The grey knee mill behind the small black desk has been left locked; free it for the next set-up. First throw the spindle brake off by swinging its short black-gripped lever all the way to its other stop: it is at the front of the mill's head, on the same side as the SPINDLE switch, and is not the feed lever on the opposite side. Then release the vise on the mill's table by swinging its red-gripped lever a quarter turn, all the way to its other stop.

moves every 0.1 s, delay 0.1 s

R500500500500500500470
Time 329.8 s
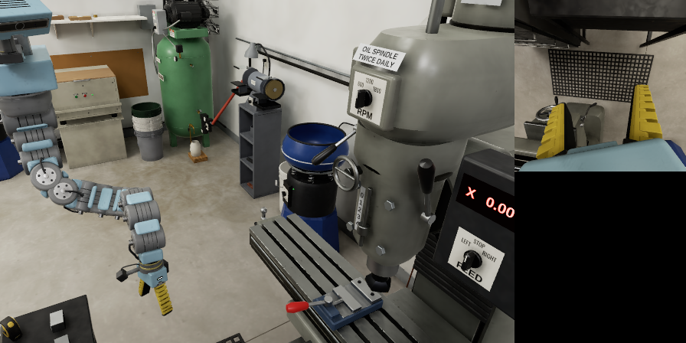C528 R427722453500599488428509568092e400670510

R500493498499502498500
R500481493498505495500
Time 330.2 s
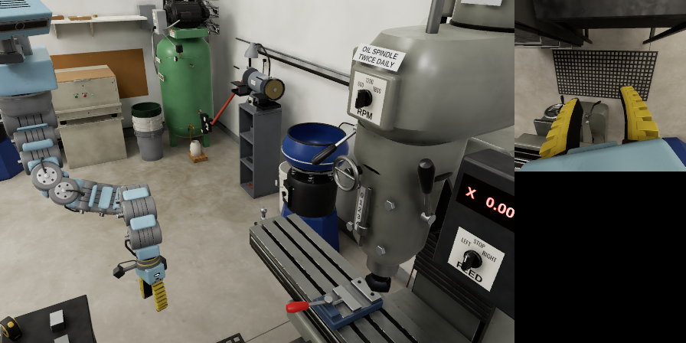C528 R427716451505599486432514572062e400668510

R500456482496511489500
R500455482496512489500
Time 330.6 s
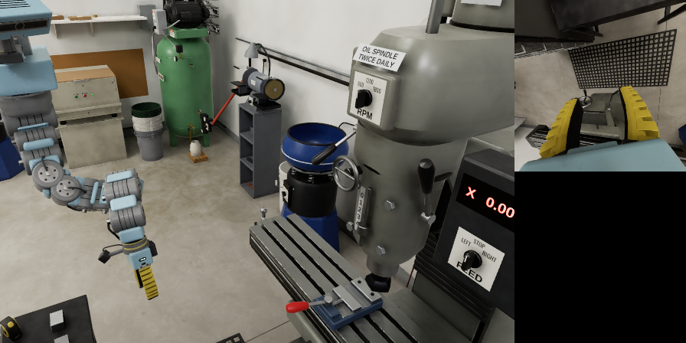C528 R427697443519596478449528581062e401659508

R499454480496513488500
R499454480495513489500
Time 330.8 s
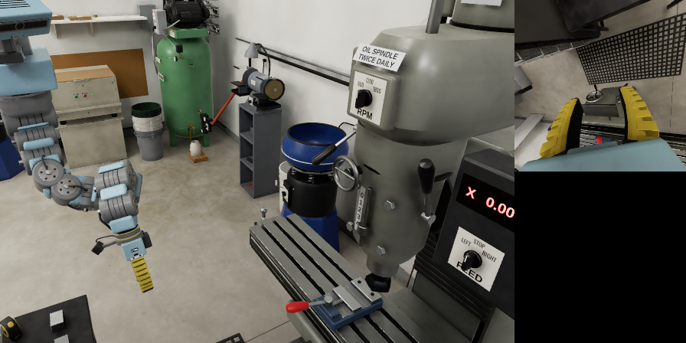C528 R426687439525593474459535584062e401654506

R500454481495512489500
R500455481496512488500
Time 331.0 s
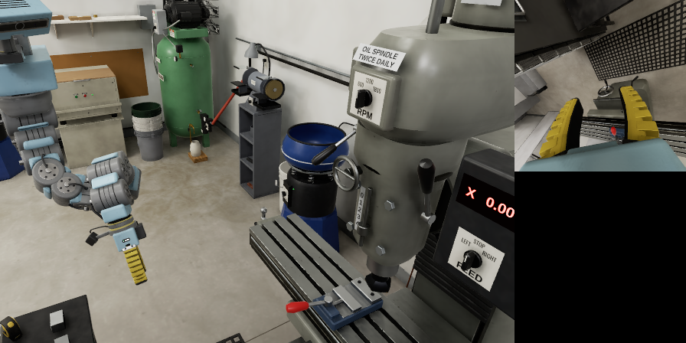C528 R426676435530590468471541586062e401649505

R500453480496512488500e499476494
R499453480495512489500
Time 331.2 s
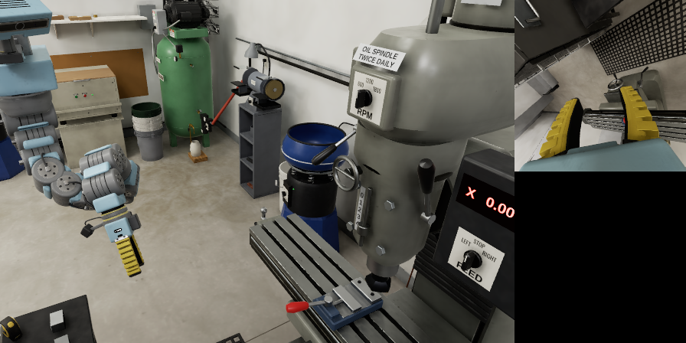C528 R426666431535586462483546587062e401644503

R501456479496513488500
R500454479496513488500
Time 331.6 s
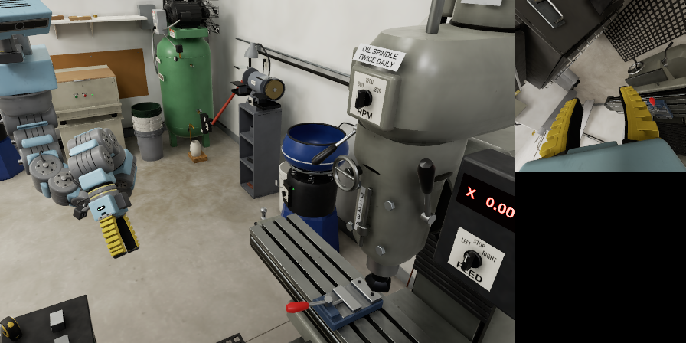C528 R426645423541576450507552585062e401634499

R499482492498505495500
R500491496
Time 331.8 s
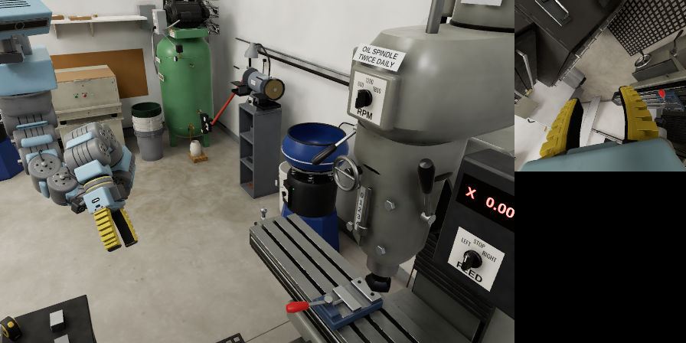C528 R426640421542573446515553584062e401631497

hold
hold
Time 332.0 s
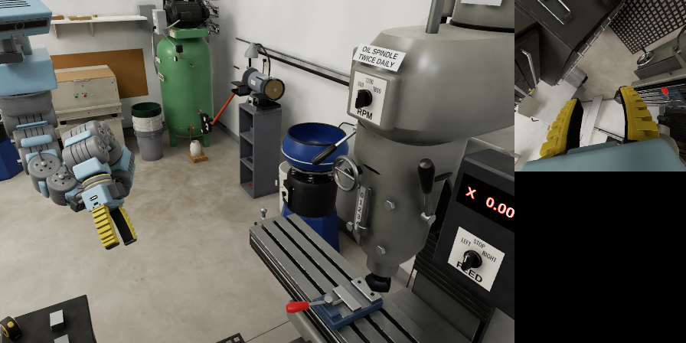C528 R426639420543572446516553583062e401631496

hold
R500499500
R500494500e500495502
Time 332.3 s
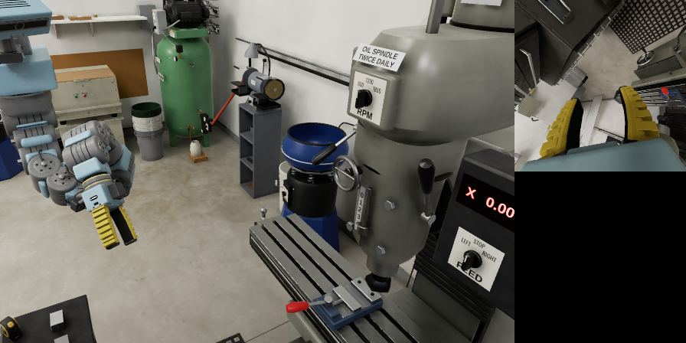C528 R426639420543572446516553583062e401631497

R500488500e500489502
R501483500e500483502
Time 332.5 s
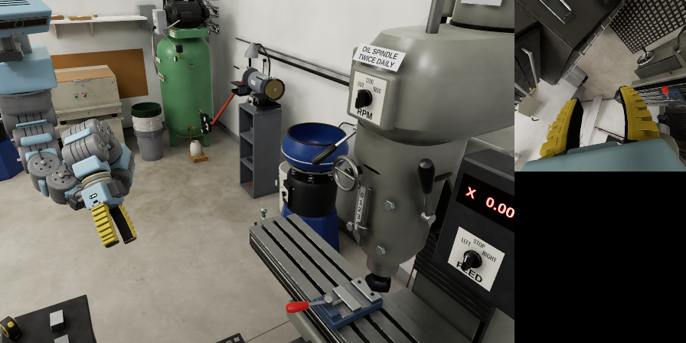C528 R426637420543572446516553583062e401629497

R500479500e500479502
R500475500e500475501
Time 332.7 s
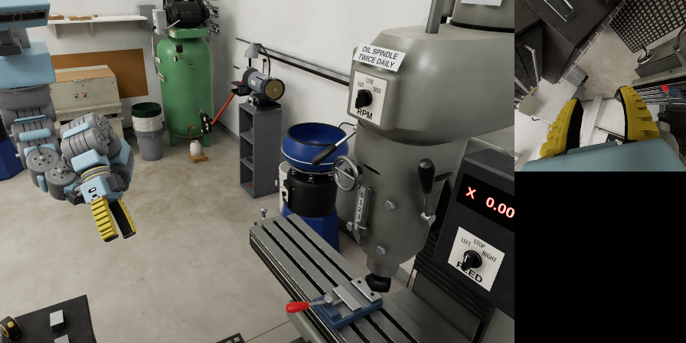C528 R426632420543572446516553583062e401626497

R500472500e500473499
R500473500e500474499
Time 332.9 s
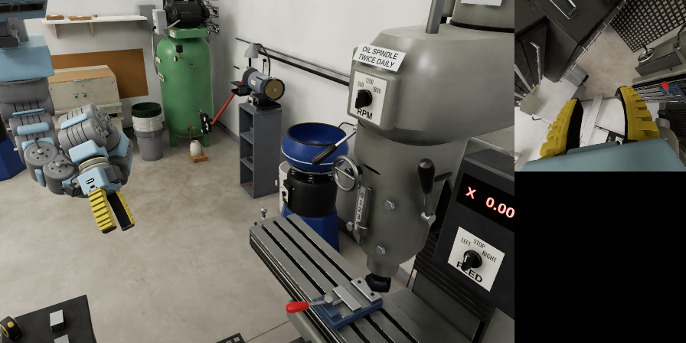C528 R426626420543572446516553583062e401620497

R500477500e500477500
R500478500e500478501
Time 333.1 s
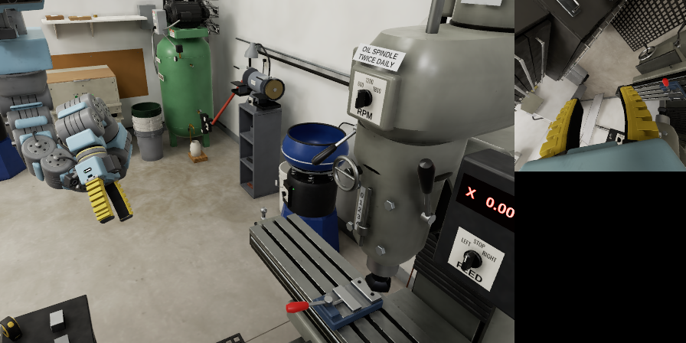C528 R426620420543572446516553583062e401614496

R500478500e500478501
R500479500e500479501
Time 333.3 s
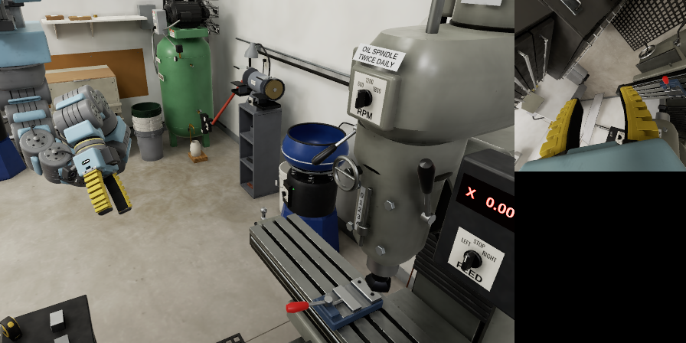C528 R426615420543572446516554583062e401609496

R500479500e500479501
R500477500e500478501
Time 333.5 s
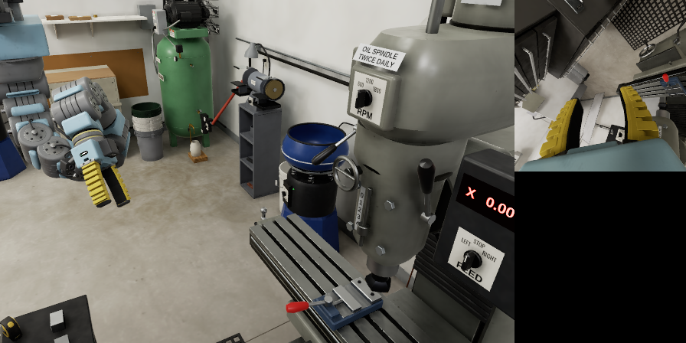C528 R426611420543572446516553583062e401604496

R500477500e500477501
R500479500e500478501
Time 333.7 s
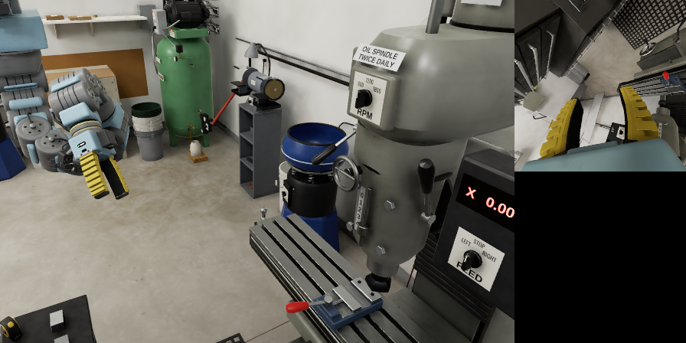C528 R426605420543572446516553583062e401599496

R500478500e500479501
R500478500e500478501
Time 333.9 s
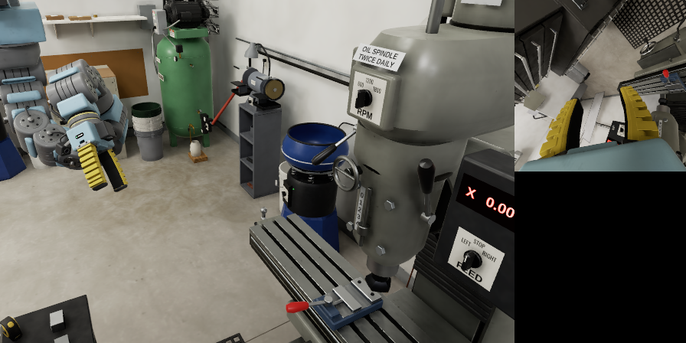C528 R426601420543572446516553583062e401594496

R500480500e500480502
R500485500e500483503
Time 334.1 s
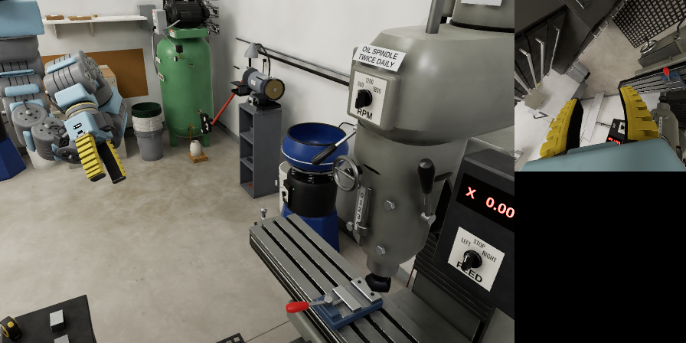C528 R426596420543572446516553583062e401589496

R500489500e500488501
R500495500e500495500
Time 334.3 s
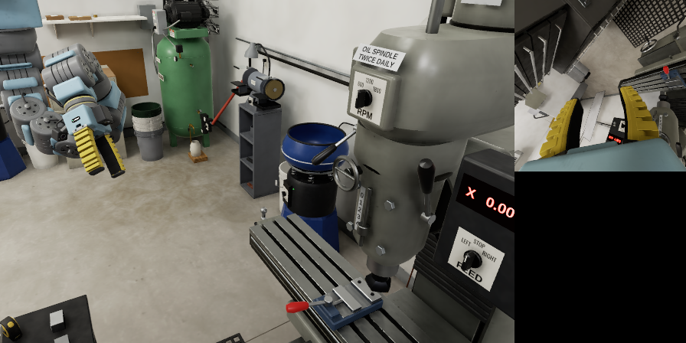C528 R426593420543572446516553583062e401585497

Re500499500
hold
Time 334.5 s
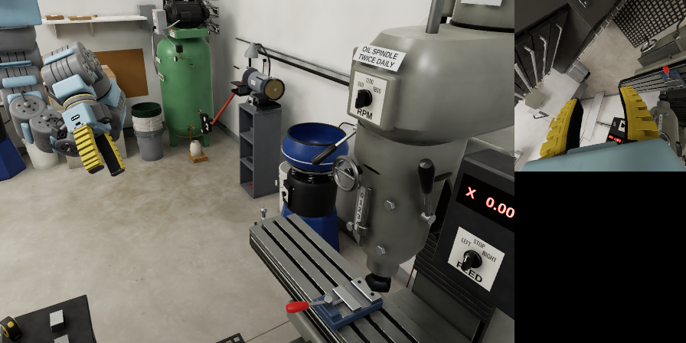C528 R426592420543572446515553583062e401584497

hold
hold
hold
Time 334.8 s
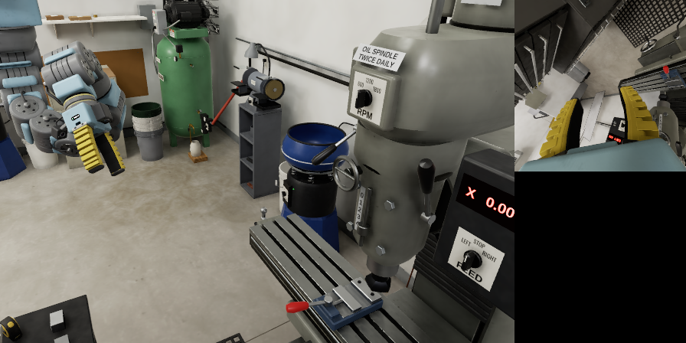C528 R426592420543572446516553583062e401584497

B500503500
B500510500
B501519500
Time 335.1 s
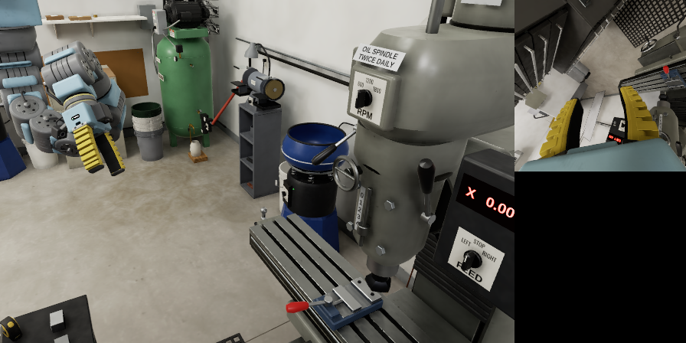C528 R426592420543572446516553583062e401584497

B501527500
B500535500
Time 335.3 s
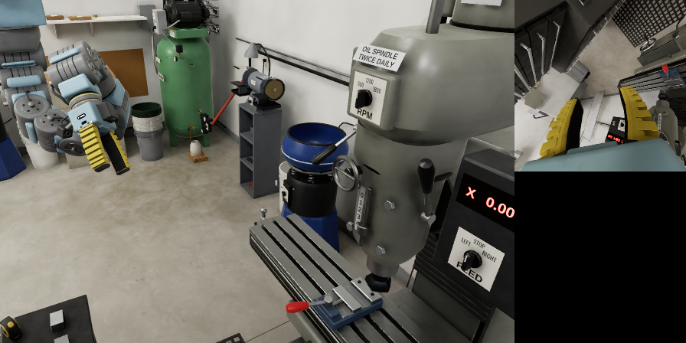C528 R429592422543572446516553583062e405584499

B501542500
B502548500
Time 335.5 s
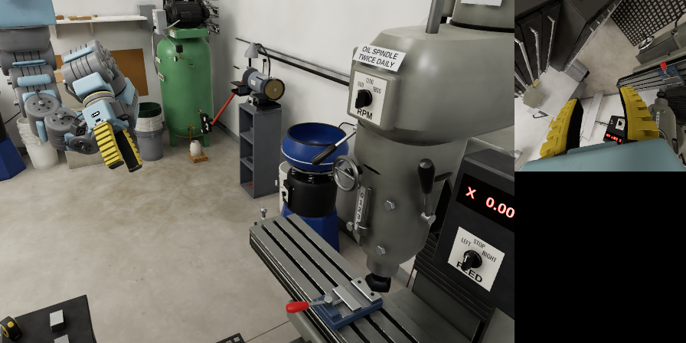C528 R436592426543572446515553583062e411584502

B501554500
B501559500
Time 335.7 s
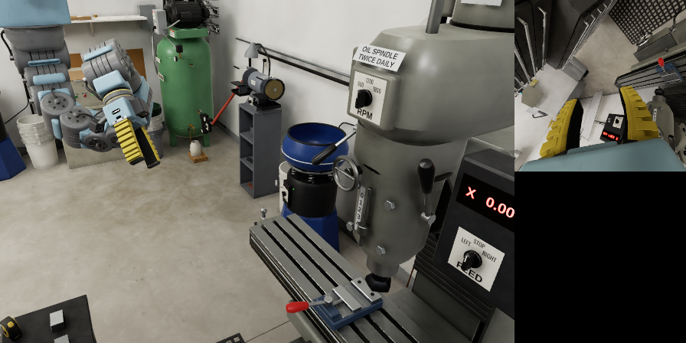C528 R445592430543572446516553583062e420584507

B502563500
B502566500
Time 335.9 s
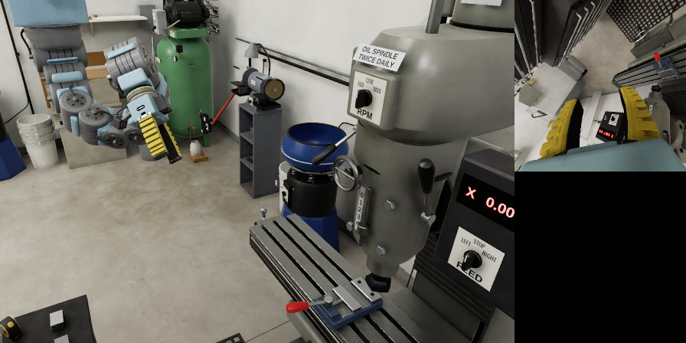C528 R457592437543572446516553583062e432584513

B501568500
B501569500
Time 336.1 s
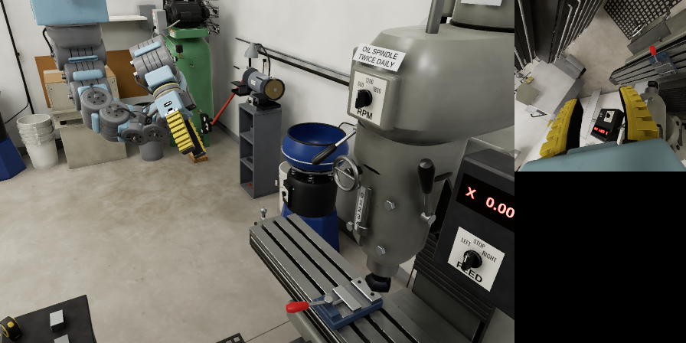C528 R470592444543572446515553583062e445584520

B502568500
B502567499
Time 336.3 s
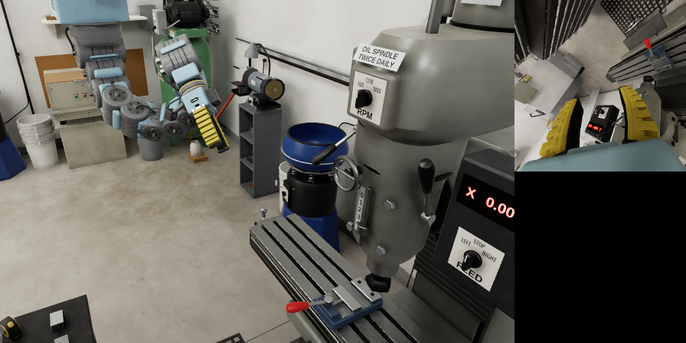C528 R483592451543572446516553583062e459584528

B502565499
B502563500
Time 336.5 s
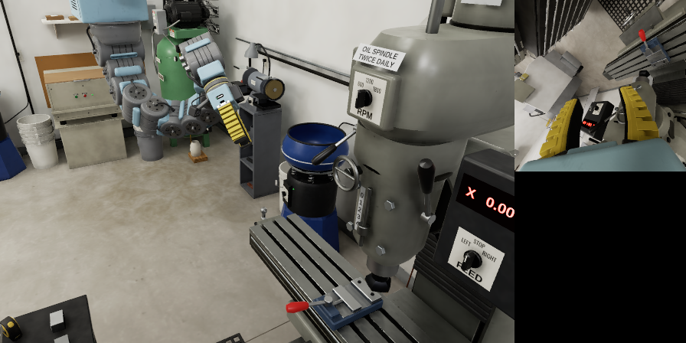C528 R497592458543572446516553583062e472584534

B501559500
B501553500
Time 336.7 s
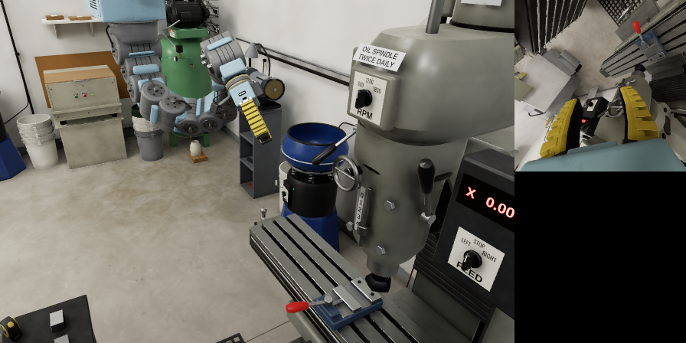C528 R509592464543572446516553583062e484584541

B501547500
B501541500
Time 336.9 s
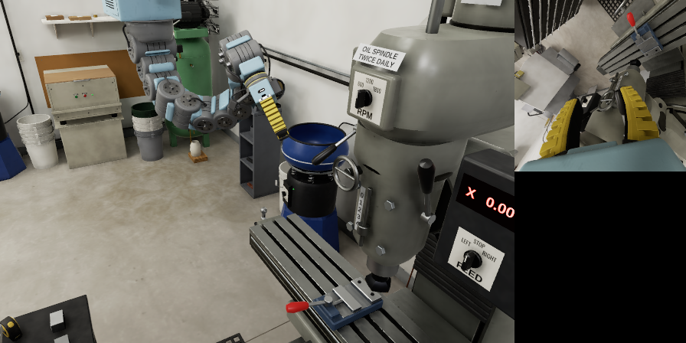C528 R520592470543572446516553583062e495584547

B501534500
B501526500
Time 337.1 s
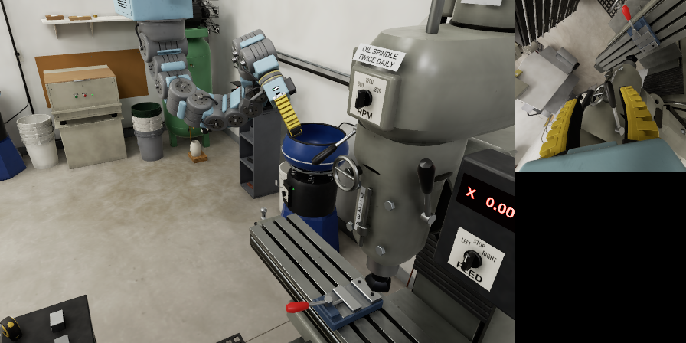C528 R528592475543572446516553583062e503584551

B500518500
B500510500
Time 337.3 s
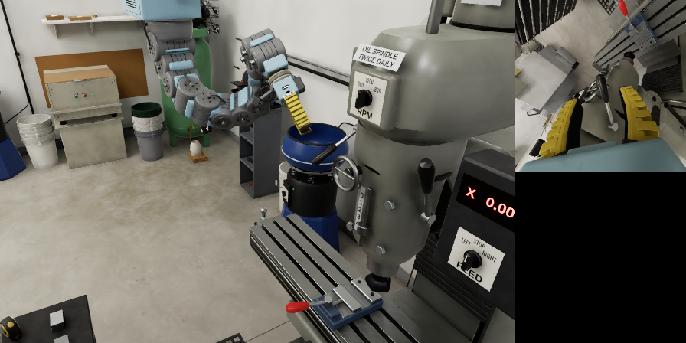C528 R534592477543572446516553583062e509584554

hold
hold
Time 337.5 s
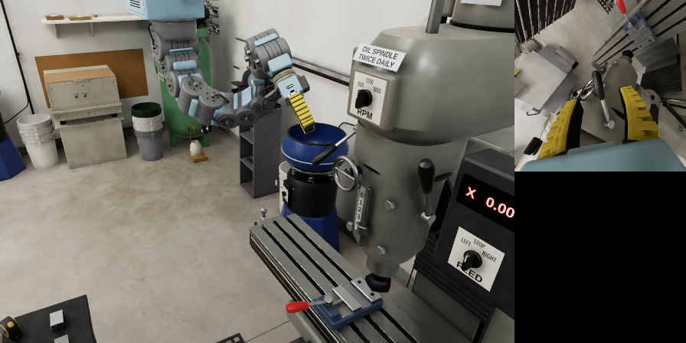C528 R536592479543572446516553583062e511584555

hold
hold
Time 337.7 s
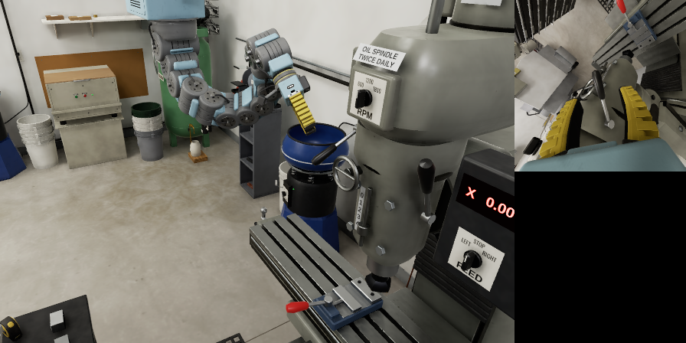C528 R536592479543572446516553583062e511584555

hold
R504508493500500500487
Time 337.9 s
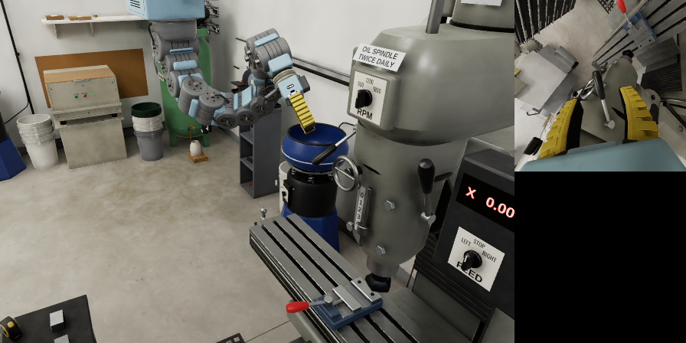C528 R536592479543572446516553583062e511584555

R508517485
R511522481e495522483
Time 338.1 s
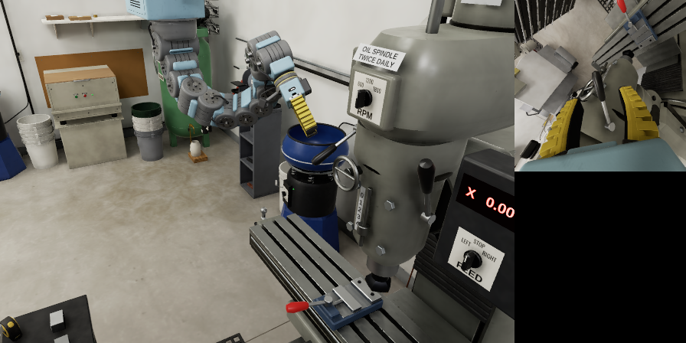C528 R537595477543572446515553583056e511585554

R513524479e495526480
R512523482e494521485
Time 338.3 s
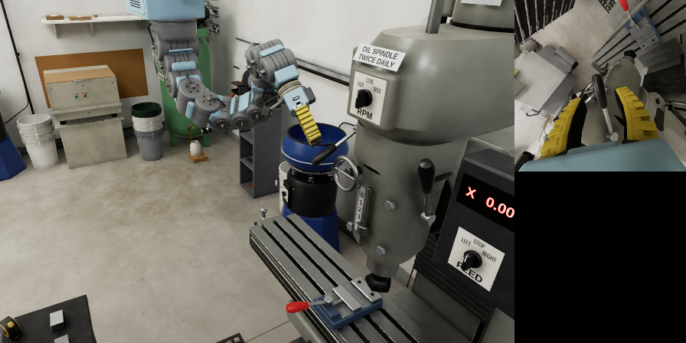C528 R540599472542572446516553583050e510589550

R510519486500500499500e494514490
R508513491e495508495
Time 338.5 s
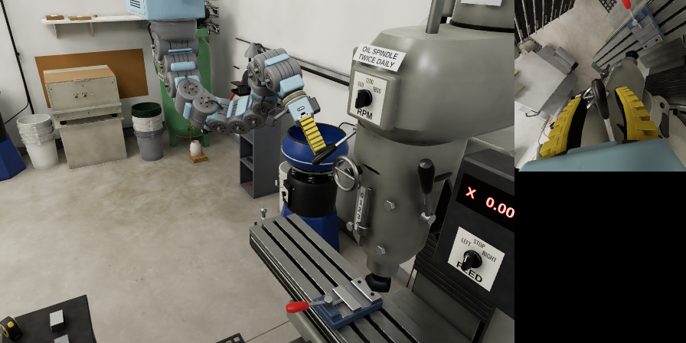C528 R542605468542573446516553583050e508594546

R505508493e497506497
R502504497
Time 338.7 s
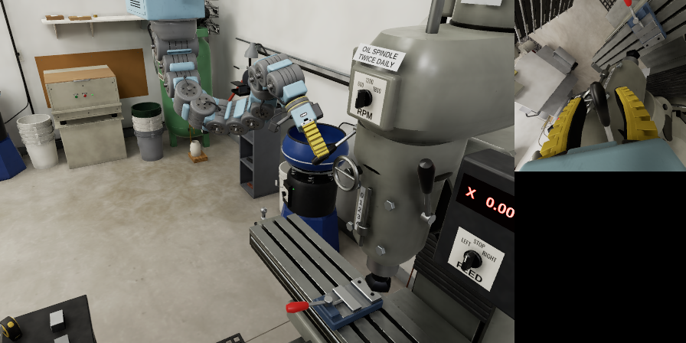C528 R544607467543572446516553583050e507596545

hold
hold
